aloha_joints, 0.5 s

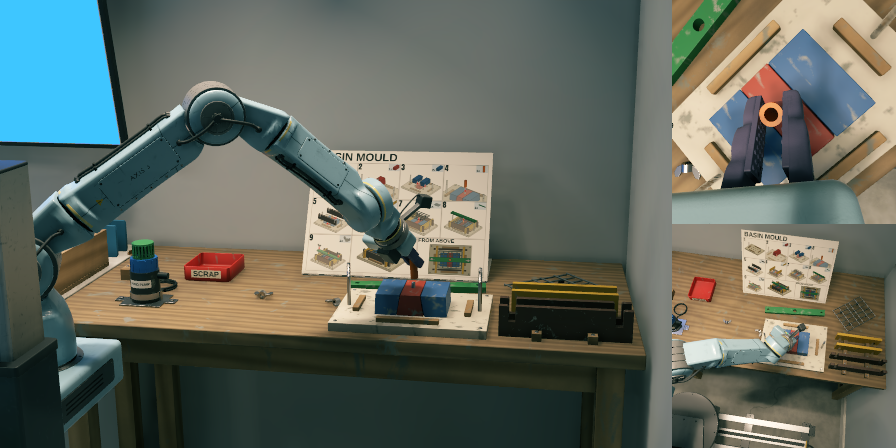R joints 66 49 4 82 61 23 85, 441 -615 116, 59 -40 -70, -55 -83 1, 13. Torso joints 482. Base. Camera -1352 -849 631, 95 21 -24, 21 -98 -2
[1.153, 0.851, 0.071, 1.432, 1.057, 0.404, 1.477, 0.19, 0.482, 0.000, 0.000, 0.000]

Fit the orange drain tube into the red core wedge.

[1.068, 0.867, -0.069, 1.373, 0.910, 0.531, 1.624, 0.00, 0.482, 0.000, 0.000, 0.000]
